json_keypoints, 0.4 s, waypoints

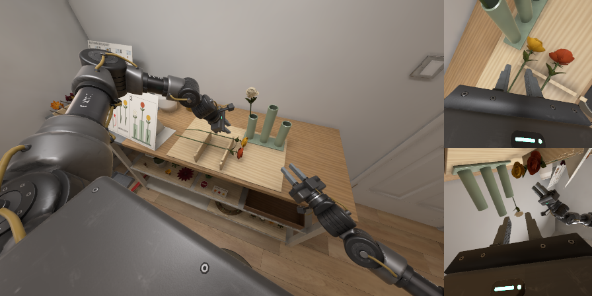R 524 -40 158, 60 80 -2, -80 60 2, 30. L 635 276 152, 52 -29 -80, -83 -41 -39, 30. Camera 119 37 647, 58 31 -75, 47 -88 0
{"right": {"points": [452.0, -136.3, 160.5, 544.1, -55.4, 157.9, 503.7, -25.2, 158.8]}, "left": {"points": [572.2, 311.5, 248.0, 614.0, 266.2, 142.2, 655.1, 286.4, 161.4]}}

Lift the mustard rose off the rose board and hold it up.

{"right": {"points": [451.9, -136.4, 160.5, 544.0, -55.5, 157.9, 503.7, -25.3, 158.8]}, "left": {"points": [603.5, 284.1, 214.9, 618.8, 286.2, 93.3, 665.3, 292.7, 109.4]}}
